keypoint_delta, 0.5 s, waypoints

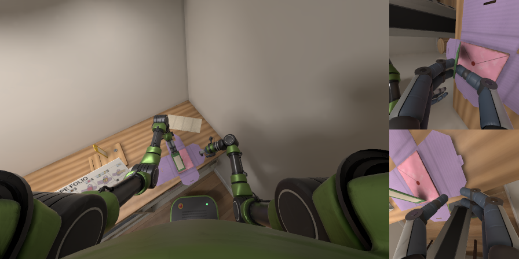R 73 869 335, -33 94 2, 94 33 14, 22, tips 0 -20 146, 12 19 147, -12 19 147. L -140 833 345, 37 59 -72, -27 81 52, 0, tips 0 10 145, 12 -5 146, -12 -6 146. Base. Camera 1776, 0 85 53, 100 0 0

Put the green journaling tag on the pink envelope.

R500500500496499499505502501t500500500i500500500m500500500 L495524510492520515496515508t500496498i500504498m500504498
